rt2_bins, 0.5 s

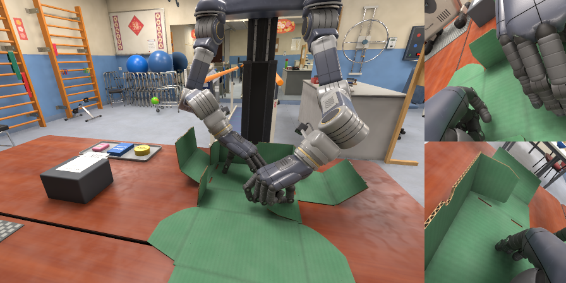R 474 -15 729, 2 2 -100, 16 99 3, 96, tips 15 -13 123, 21 104 125, 3 111 124, -12 106 121, -28 105 102. L 594 53 724, 3 -10 -99, -30 95 -10, 30, tips 16 -16 107, 16 -78 108, 7 -44 74, -10 -41 66, -22 -39 60. Base. Camera 1011 24 1052, -90 -22 -38, -24 97 -2

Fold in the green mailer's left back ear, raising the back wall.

0 128 128 128 128 128 128 12 128 128 128 128 129 127 128 124 129 128 128 128 128 128 128 128 133 140 128 128 126 195 129 123 128 129 132 128 128 128 128 128 128 128 128 128 128 128 128 128
